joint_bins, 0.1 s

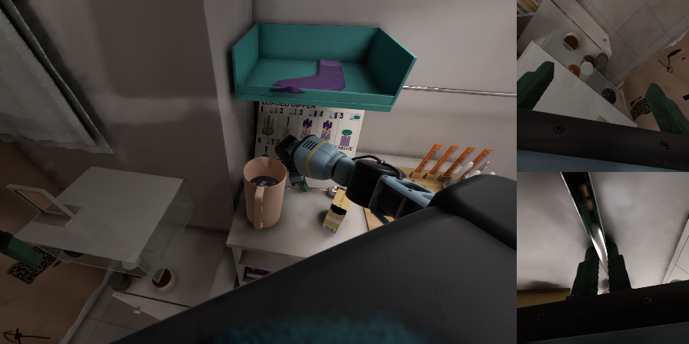R joints 66 27 -69 45 49 -92 140, 517 -402 16, -22 -36 -91, 84 -54 1, 12. L joints 83 70 -66 119 -90 101 -131, 368 348 281, 0 0 -100, 0 100 0, 110. Torso joints 515. Base. Camera 91 -30 642, 65 -26 -71, -37 -93 0

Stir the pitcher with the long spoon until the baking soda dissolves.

128 128 128 128 128 128 128 1 128 128 128 128 128 128 128 255 128 128 128 128
